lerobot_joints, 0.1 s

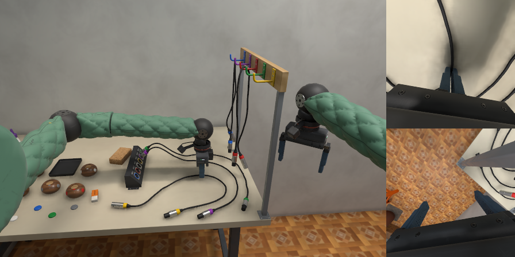R joints 102 40 -91 91 99 -97 51, 850 -199 202, 0 0 -100, 0 100 0, 110. L joints 92 38 -96 92 91 -85 -1, 850 169 12, -1 0 -100, 81 58 -1, 5. Torso joints 458. Camera 103 -313 644, 74 52 -43, 57 -82 -1
{"right_j1.pos": 102.3, "right_j2.pos": 39.9, "right_j3.pos": -90.5, "right_j4.pos": 90.5, "right_j5.pos": 99.1, "right_j6.pos": -97.0, "right_j7.pos": 51.2, "right_grip.pos": 100, "left_j1.pos": 92.0, "left_j2.pos": 38.3, "left_j3.pos": -95.9, "left_j4.pos": 92.3, "left_j5.pos": 91.2, "left_j6.pos": -85.1, "left_j7.pos": -0.6, "left_grip.pos": 4, "t1.pos": 457.6}

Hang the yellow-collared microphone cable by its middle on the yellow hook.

{"right_j1.pos": 102.3, "right_j2.pos": 39.9, "right_j3.pos": -90.5, "right_j4.pos": 90.5, "right_j5.pos": 99.1, "right_j6.pos": -97.0, "right_j7.pos": 51.2, "right_grip.pos": 100, "left_j1.pos": 92.1, "left_j2.pos": 38.3, "left_j3.pos": -95.8, "left_j4.pos": 92.3, "left_j5.pos": 91.2, "left_j6.pos": -85.2, "left_j7.pos": -0.5, "left_grip.pos": 0, "t1.pos": 457.6}
